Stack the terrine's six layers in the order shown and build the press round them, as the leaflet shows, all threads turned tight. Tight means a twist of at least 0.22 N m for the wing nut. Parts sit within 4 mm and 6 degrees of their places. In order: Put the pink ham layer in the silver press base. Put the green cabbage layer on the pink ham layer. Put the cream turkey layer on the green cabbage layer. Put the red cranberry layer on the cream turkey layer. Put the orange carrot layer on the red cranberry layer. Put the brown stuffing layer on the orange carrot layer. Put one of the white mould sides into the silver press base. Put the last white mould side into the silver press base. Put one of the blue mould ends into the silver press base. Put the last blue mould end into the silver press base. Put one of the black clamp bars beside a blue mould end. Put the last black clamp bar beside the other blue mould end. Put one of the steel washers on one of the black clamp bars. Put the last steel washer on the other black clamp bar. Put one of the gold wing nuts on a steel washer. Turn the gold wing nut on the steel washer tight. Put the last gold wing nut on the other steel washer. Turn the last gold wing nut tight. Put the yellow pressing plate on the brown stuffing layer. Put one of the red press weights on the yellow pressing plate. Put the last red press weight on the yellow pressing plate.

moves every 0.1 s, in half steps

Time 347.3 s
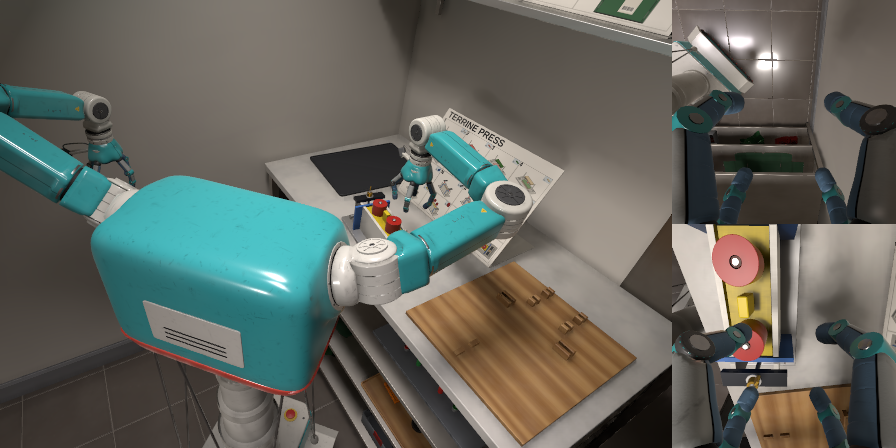C538 R561660484499600501591502459073t500457623i543500623m500543623r457500623e591618418 L354661490500600499403501525089t500551623i551500623m500449623r449500623e328583427

R568440537
R552462527
R530492514
R512508505
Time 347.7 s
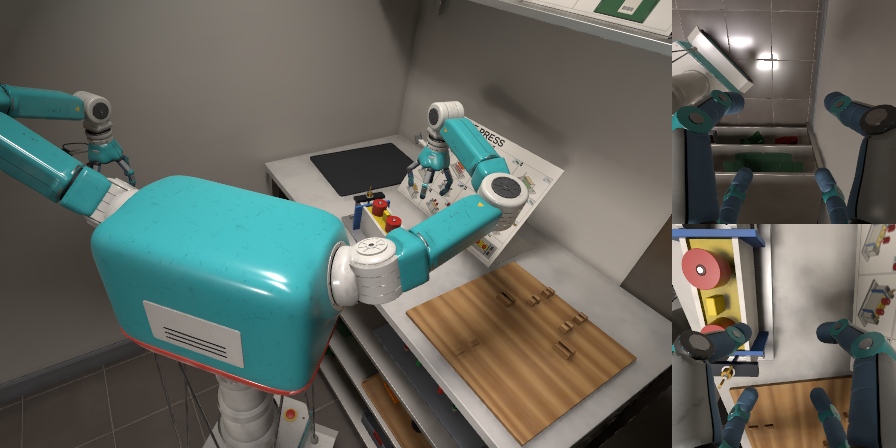C538 R573653490498600500591502460074t500456623i544500623m500544623r456500623e589615421 L354661490500600499403501525089t500551623i551500623m500449623r449500623e328583427

hold
hold
hold
hold
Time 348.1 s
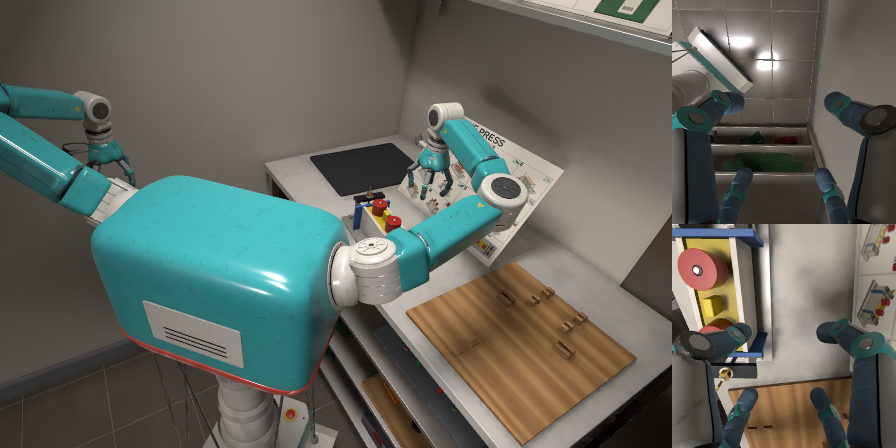C538 R573654490499600501591501460074t500456623i544500623m500544623r456500623e589615421 L354661490500600499403501525089t500551623i551500623m500449623r449500623e328583427

hold
hold
hold
hold
